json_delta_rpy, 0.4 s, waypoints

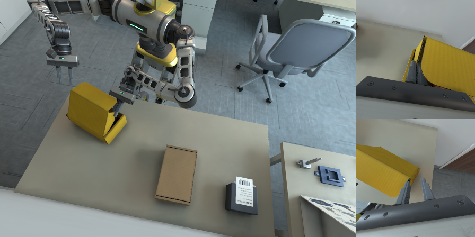R 481 -128 232, 52 20 -83, 62 -76 21, 28. L 468 100 136, 86 5 -50, 10 -99 7, 2. Base. Camera 727 512 916, -45 -16 -88, -49 87 9

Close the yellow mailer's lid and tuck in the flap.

{"right": {"position": {"x": 19.5, "y": 32.7, "z": 3.8}, "rotation": {"roll": -9.4, "pitch": 13.7, "yaw": 20.5}}, "left": {"position": {"x": 0.5, "y": -0.1, "z": -0.2}, "rotation": {"roll": -0.3, "pitch": 0.3, "yaw": 0.0}, "grip": 0.00}, "base": {"forward": -0.3, "left": 0.0, "turn_left": 0.0}}
